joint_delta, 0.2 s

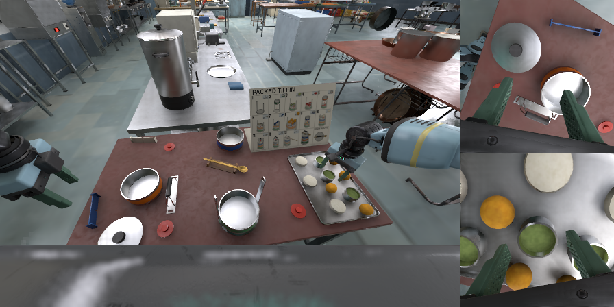R joints 105 56 -117 82 -85 64 -103, 498 -425 55, -1 0 -100, 80 61 0, 70. L joints 125 89 -102 131 96 -96 -25, 310 400 246, 1 0 -100, 92 38 1, 60. Torso joints 488. Base. Head 0 49. Camera 130 0 589, 66 0 -75, 0 -100 0

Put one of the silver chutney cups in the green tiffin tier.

R480492500488496481497500 E500500
